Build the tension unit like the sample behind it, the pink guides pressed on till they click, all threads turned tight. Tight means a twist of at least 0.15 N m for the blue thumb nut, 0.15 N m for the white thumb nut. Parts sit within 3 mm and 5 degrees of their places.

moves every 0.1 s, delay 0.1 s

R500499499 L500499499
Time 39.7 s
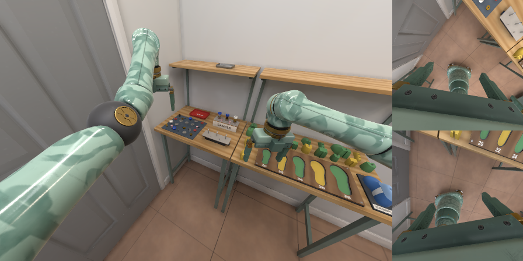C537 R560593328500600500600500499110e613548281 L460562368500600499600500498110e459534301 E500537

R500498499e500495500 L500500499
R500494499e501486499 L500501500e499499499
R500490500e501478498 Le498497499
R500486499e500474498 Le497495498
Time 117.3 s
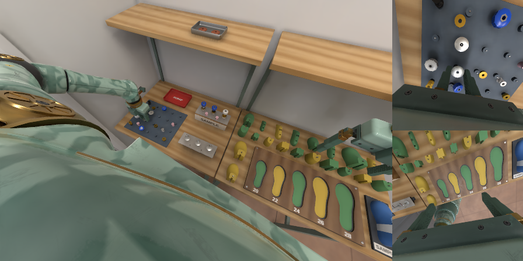C560 R600584276500600500584500446110e628528210 L427648358500600501590500455030e390547316 E532559

L542487478
L546488477
L547489476
L546489475
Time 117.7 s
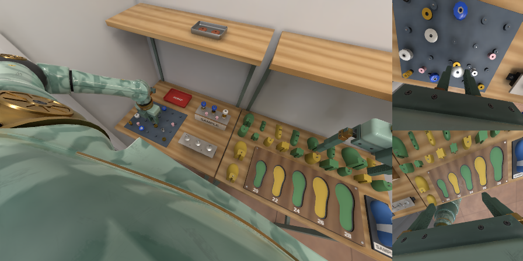C560 R599584276500600500584500446110e628528210 L445643349500600501589500455030e392548317 E532559

L546489475
L547489475
L547489475
L546489476
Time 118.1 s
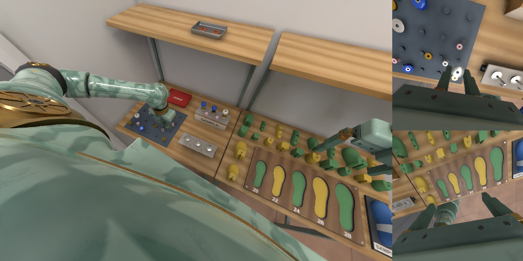C560 R599584276500600500584500446110e628528210 L464638338500600501589500455030e398555321 E532559

L546489476e532518515
L546489475
L546489476
L545491476499500500500
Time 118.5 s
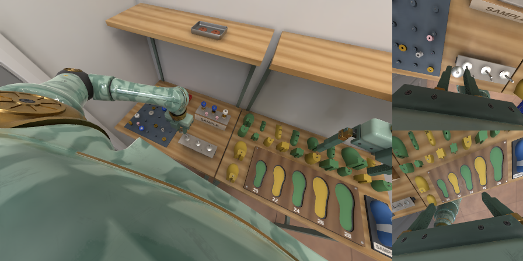C560 R599584277500600500584500446110e628528210 L486633327500600501589500455030e415565328 E532559

L540495479
L534500482
L522505488
L511508493
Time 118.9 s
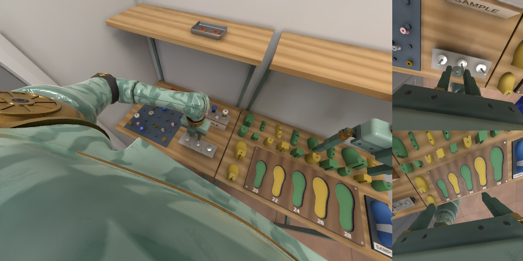C560 R599585277500600500584500446110e627528210 L500633320499600500589500455030e429570331 E532559

L504506497
hold
hold
hold
L499501500
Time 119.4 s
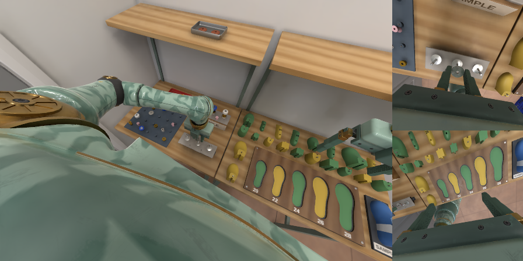C560 R599584277500600500584500446110e627528210 L501634319500600500589500455030e430572330 E532559

L499503500
L499505500
L500505499
L500505499
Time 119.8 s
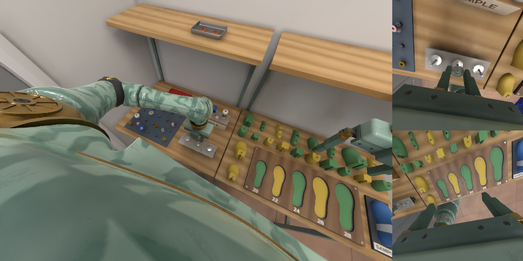C560 R599584276500600500584500446110e628528210 L501636319500600500589500455030e430572330 E532559

L500505500
hold
L500501500
hold
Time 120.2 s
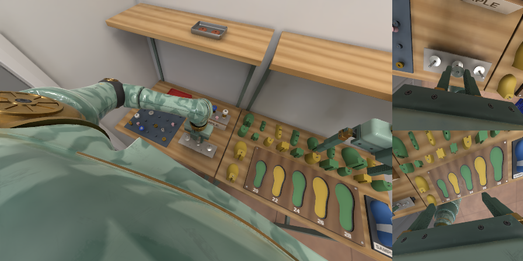C560 R599584276500600500584500446110e628528210 L501638319500600500589500455030e430573329 E532559

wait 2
L499512500
L499523500
L500520499
L500509499
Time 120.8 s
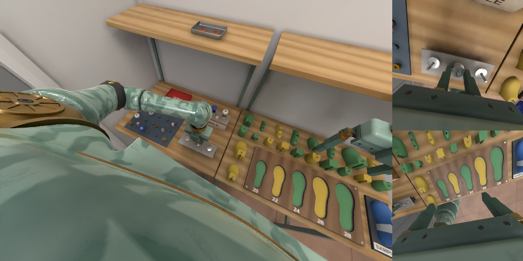C560 R600584277500600500584500446110e628528210 L501643319500600500589500455030e430575328 E532559

L500502500
L500501500500500500510
L500501500500500500508
hold
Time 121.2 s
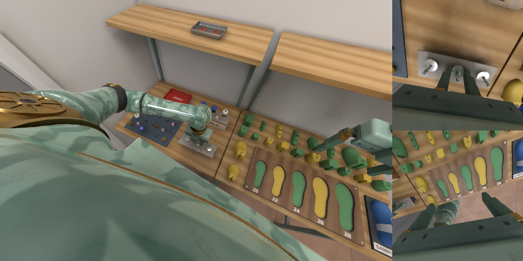C560 R600584277500600500584500446110e628528210 L501645319500600500589500455030e430576327 E532559

hold
hold
hold
L500489500
L498477501500500500504
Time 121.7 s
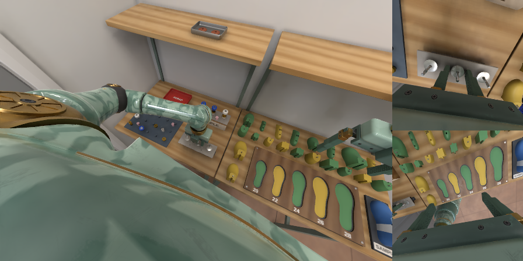C560 R599584277500600500584500446110e628528210 L501645319500600500589500455038e430576327 E532559

L491469506
L482470513
L470483522
L459498530
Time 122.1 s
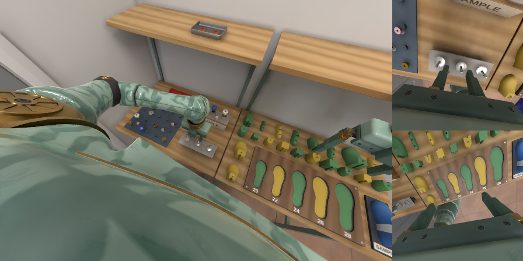C560 R599584277500600500584500446110e627528210 L496633323500600500589500455042e422568330 E532559

L454505534
L454506534
L455506534
L454506534
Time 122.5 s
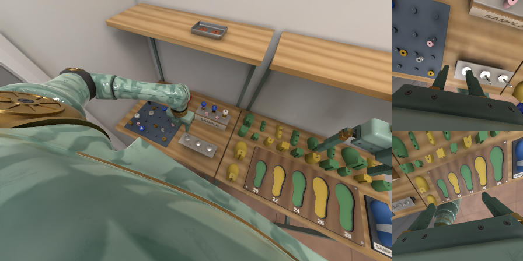C560 R600584276500600500584500446110e628528210 L478635337500600500589500455042e407560326 E532559

L454506534
L454505534501500500500
L454505535
L454505535
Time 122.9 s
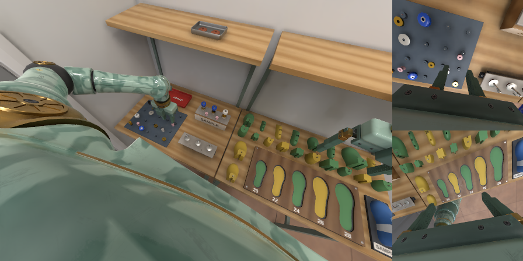C560 R600584276500600500584500446110e628528210 L461638350500600500589500455042e400554322 E532559

L455506534
L456507533
L460509530
L466512524
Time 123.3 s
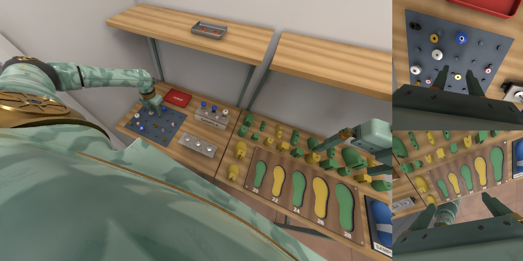C560 R600584276500600500584500446110e628528210 L439641366500600500590500455042e395551320 E532559

L478514516
L489513508
L496507503
hold
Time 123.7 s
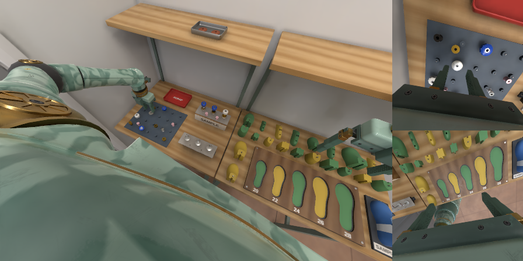C560 R600584276500600500584500446110e628528210 L431646372500600500589500455042e397553320 E532559

hold
L501500499
L501501499
L501506499
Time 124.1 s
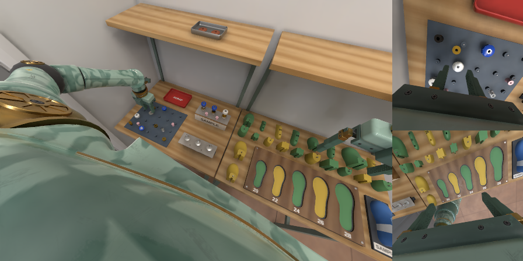C560 R600584277500600500584500446110e628528210 L431646372500600500589500455042e397553320 E532559

L500510500
L500513500
L500513500
L500509499
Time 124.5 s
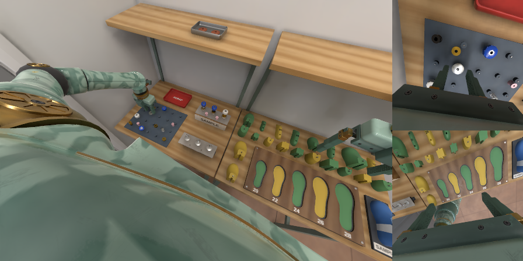C560 R599584277500600500584500446110e628528210 L431650372500600500589500455042e398556321 E532559

L500504499
L500501500
hold
L500500500
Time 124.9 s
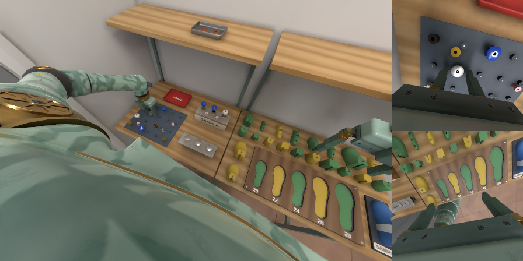C560 R599584277500600500584500446110e628528210 L431653372500600500589500455042e399557321 E532559

L500500500500500500481
hold
hold
hold
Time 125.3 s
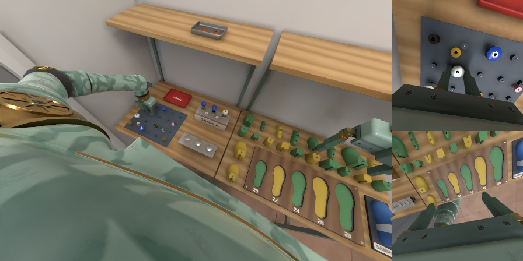C560 R600584276500600500584500446110e628528210 L431653372500600500589500455030e399558321 E532559

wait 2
L502490497500500500490
L507481493
L520479483
L533483473
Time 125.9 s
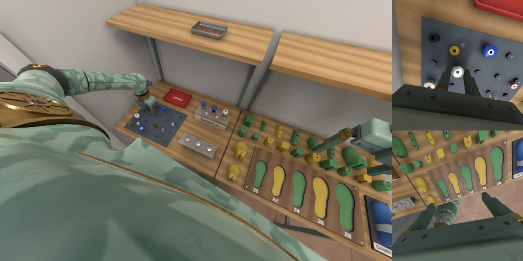C560 R600584276500600500584500446110e628528210 L433648370500600500589500455030e397554320 E532559

L541487466
L544488464
L544489463
L544488463
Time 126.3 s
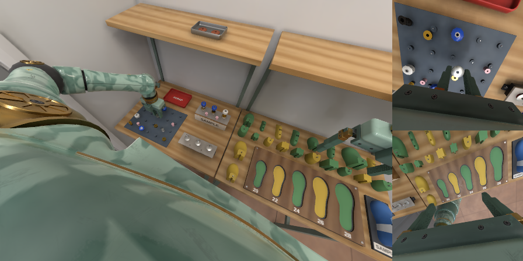C560 R599584277500600500584500446110e628528210 L448643358500600501589501455030e397553320 E532559

L543488464
L544488464
L544489464
L543489465e525514512
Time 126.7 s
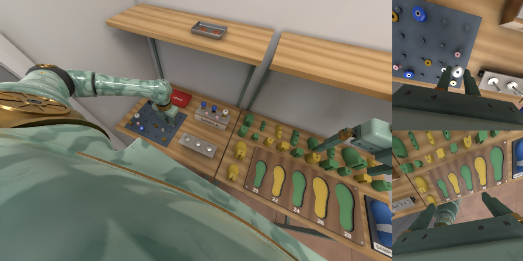C560 R599584277500600500584500446110e628528210 L467638343500600501589500455030e402558323 E532559

L539490468
L534493472
L524498479
L515501487
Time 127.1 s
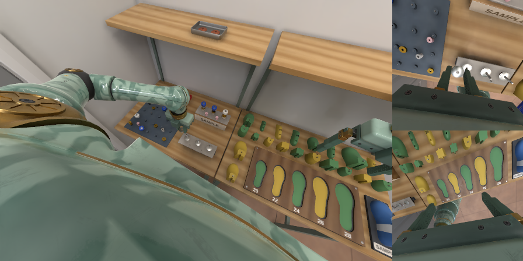C560 R599584276500600500584500446110e627528210 L485634328500600500589500455030e414565328 E532559

L507502493
hold
hold
L500499500
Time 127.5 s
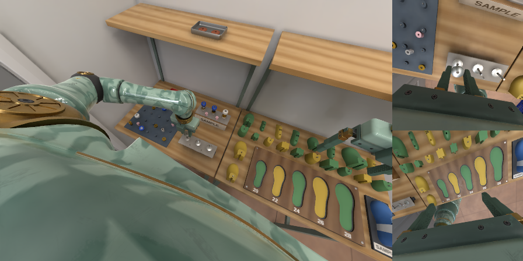C560 R599584277500600500584500446110e628528210 L487635326500600500589500455030e416566328 E532559

hold
L500501500
L499504500
L499505499
L500505499
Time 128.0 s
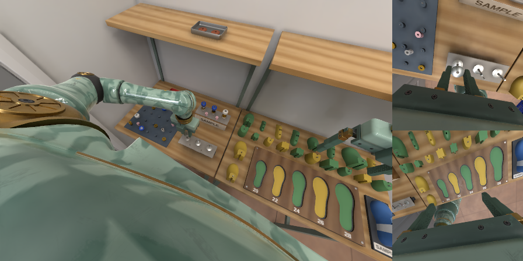C560 R599584276500600500584500446110e628528210 L487636326500600500589500455030e416567328 E532559

L500505500
L500504500
hold
L499501500
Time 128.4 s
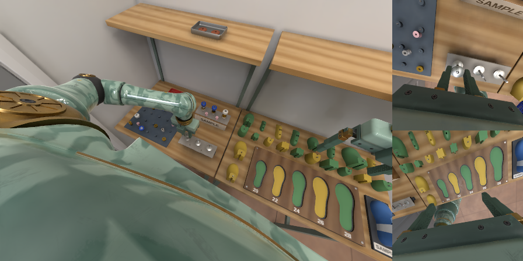C560 R599584276500600500584500446110e628528210 L487638326500600500589500455030e416568327 E532559

L499500500
hold
L500501500
L500512500
L500522500
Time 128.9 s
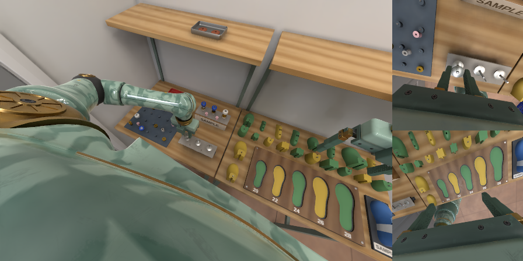C560 R599584277500600500584500446110e628528210 L487638326500600500589500455030e417569327 E532559

L500519500
L500509499
hold
L500501500500500500510
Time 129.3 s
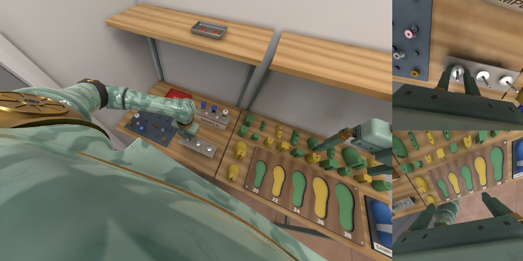C560 R599584276500600500584500446110e628528210 L487645326500600500589500455030e417571326 E532559

L500500500500500500508
hold
hold
hold
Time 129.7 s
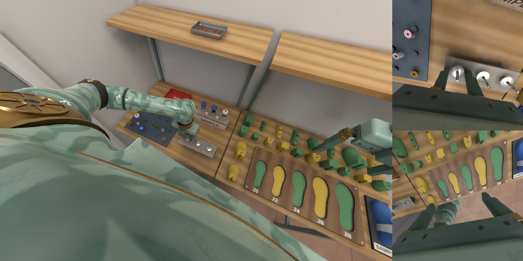C560 R599584276500600500584500446110e628528210 L487645326500600500589500455038e417571326 E532559

hold
L500491500
L499481500
L493472500
L485471500500500500494
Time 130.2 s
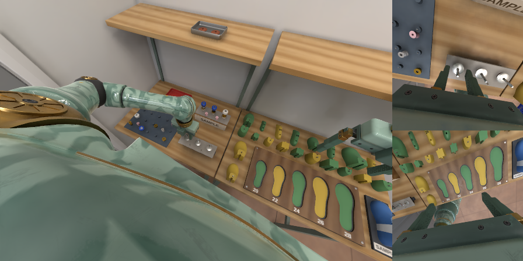C560 R599584276500600500584500446110e627528210 L486638326500600500589500455038e415568327 E532559

L471485501
L458504501
L451514501
L452516501
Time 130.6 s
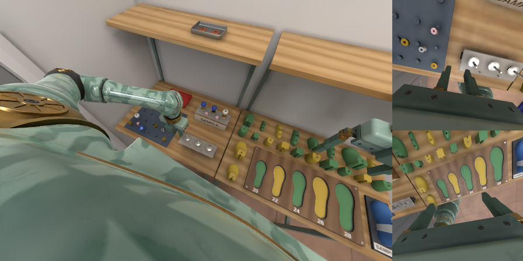C560 R600584276500600500584500446110e628528210 L471637327500600500589500455032e402559322 E532559

L459517501
L468518501
L480516501
L489513500
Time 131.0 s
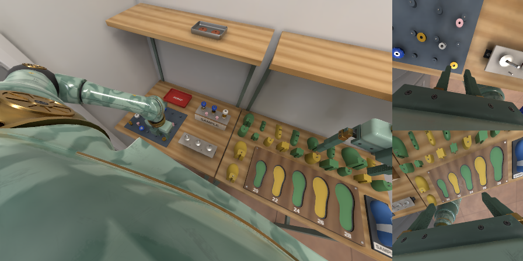C560 R600584276500600500584500446110e628528210 L457644327500600500589500455032e394554318 E532559

L496507500
hold
hold
hold
L500505500
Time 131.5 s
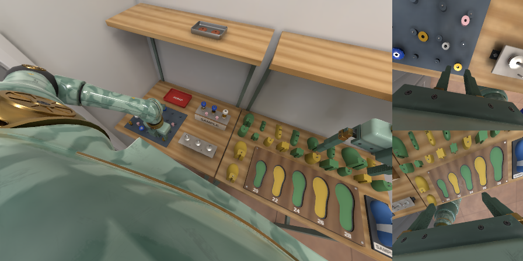C560 R599584276500600500584500446110e628528210 L456646327500600500589500455032e394554317 E532559

L500510500
L501513500
L501512500
L500508500
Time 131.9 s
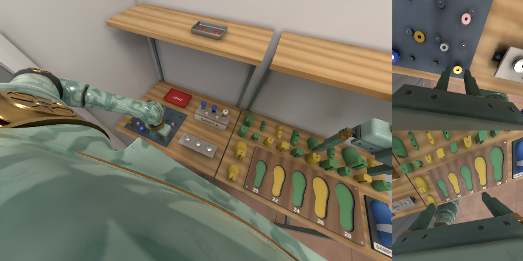C560 R599584276500600500584500446110e628528210 L456651327500600500589500455032e395557318 E532559

L500504500
hold
hold
L500500500500500500482
hold
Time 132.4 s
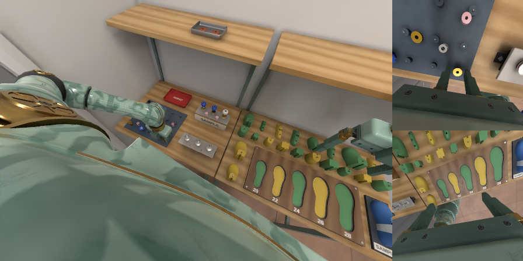C560 R599584276500600500584500446110e628528210 L456652327500600500589500455032e396558318 E532559

hold
hold
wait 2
L502491499500500500490
L506482497
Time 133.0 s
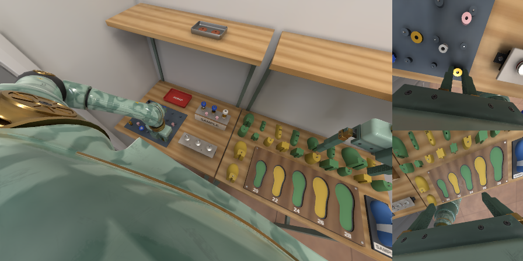C560 R599584276500600500584500446110e628528210 L456652327500600500589500455020e396558318 E532559

L520478494
L535478491
L545480489
L548481488
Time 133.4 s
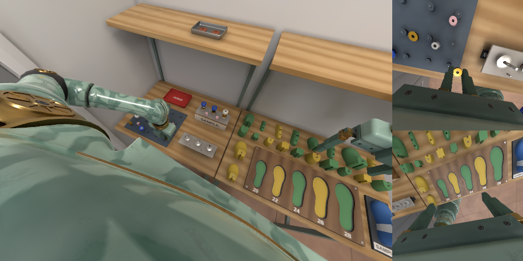C560 R600584277500600500584500446110e628528210 L464644325500600500589500455020e399559320 E532559

L549482487
L549482487
L548482487
L548482487
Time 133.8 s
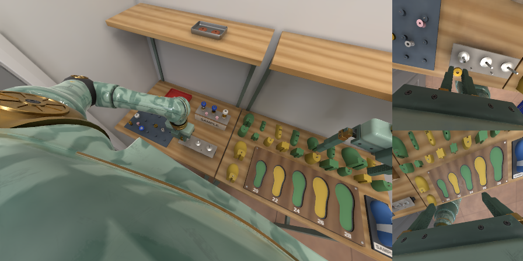C560 R599584277500600500584500446110e628528210 L487636320500600500589500455020e419570327 E532559

L549482487
L548485487
L542495488
L534505491
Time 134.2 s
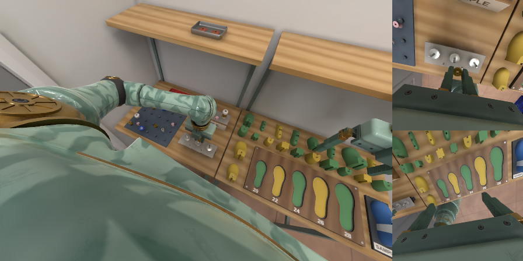C560 R599584276500600500584500446110e628528210 L505629315500600500589501455020e435572331 E532559

L521512494
L509513498
L501508499
hold
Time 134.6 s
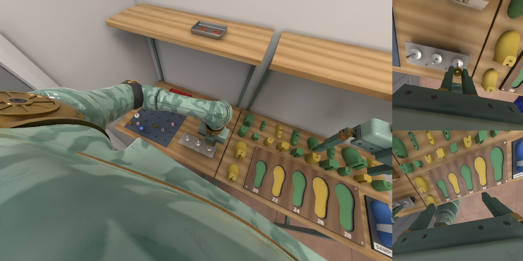C560 R599584277500600500584500446110e627528210 L515633312499600500589501455020e445576330 E532559

hold
L500500500
hold
L500502500
L500504500
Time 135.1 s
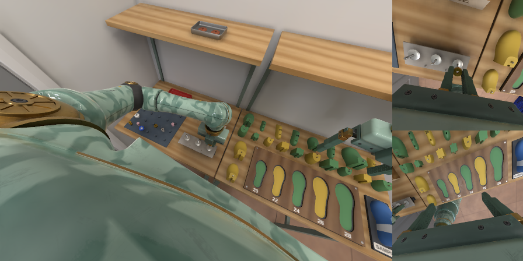C560 R599584276500600500584500446110e627528210 L515634312500600500589500455020e445576330 E532559

L500505500
L500505500
L499505500
L499504500
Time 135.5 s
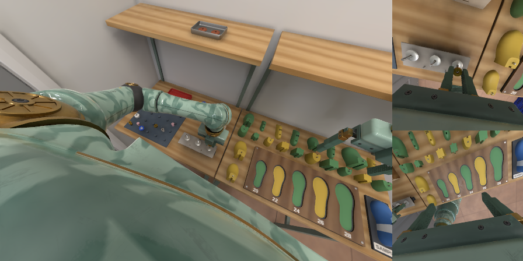C560 R599584276500600500584500446110e627528210 L515636312500600500589500455020e445577329 E532559

L500498500
hold
hold
hold
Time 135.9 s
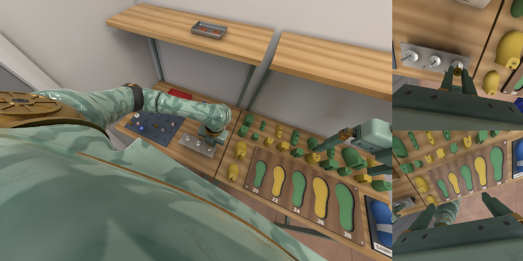C560 R599584276500600500584500446110e628528210 L515636312500600500589500455020e445577329 E532559

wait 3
L499498500
hold
hold
L500500499
L500501499
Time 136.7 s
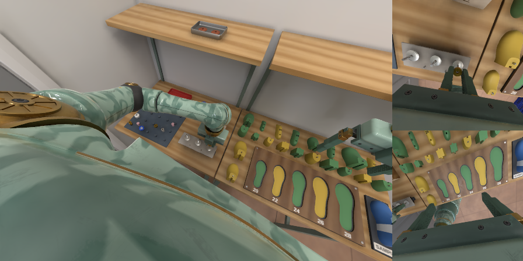C560 R599584276500600500584500446110e628528210 L515636312500600500589500455020e445577329 E532559

L500503499
L499504500
L499504500
hold
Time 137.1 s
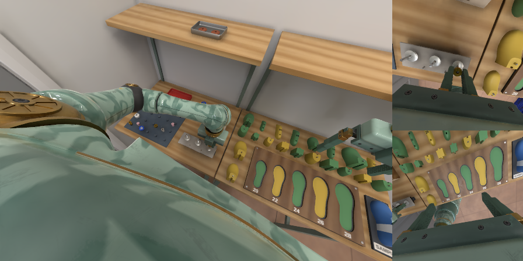C560 R599584276500600500584500446110e628528210 L515637312500600500589500455020e444578328 E532559

hold
hold
L500510499
L500519499
L500517500
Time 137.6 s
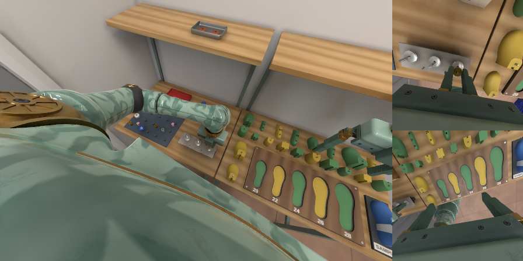C560 R599584277500600500584500446110e628528210 L515639312500600500590500455020e444579328 E532559

L500508500
L500503500
L500501500500500500510
L500501500500500500507
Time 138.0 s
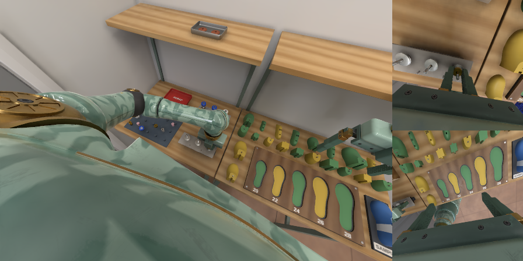C560 R599584277500600500584500446110e628528210 L515644312500600500589500455020e444581326 E532559

hold
hold
L499500499
hold
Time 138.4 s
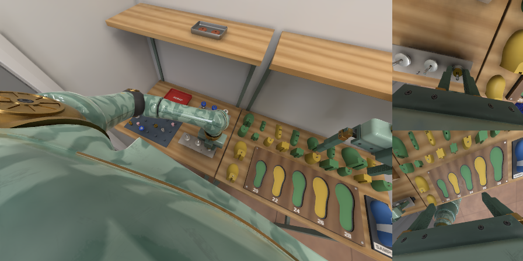C560 R599584276500600500584500446110e628528210 L515644313500600500589500455027e444581326 E532559

hold
hold
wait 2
L499500499
hold
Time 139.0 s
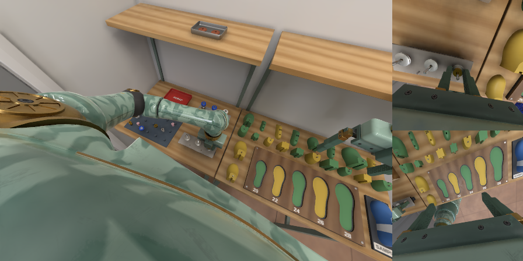C560 R599584276500600500584500446110e628528210 L515644312500600500589500455027e444581326 E532559

hold
hold
hold
L500490500
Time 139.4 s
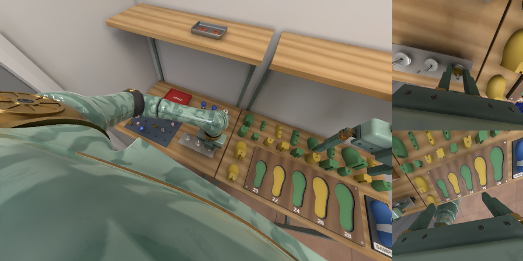C560 R599584277500600500584500446110e628528210 L515644312500600500589500455027e444581326 E532559

L499478500500499500504
L496464502500495500500
L489459505500490500500
L474471513500486500500
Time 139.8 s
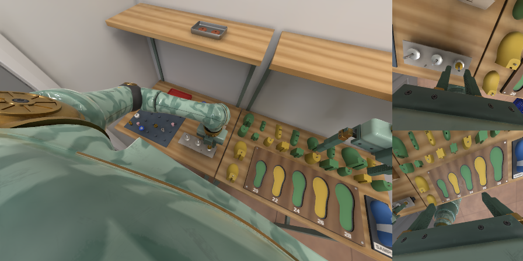C560 R599584277500600500584500446110e627528210 L514633313500600500591500460031e444577329 E532559

L459489521499483500500
L451503525499481501500
L450510525500481501500
L451513524500481500500
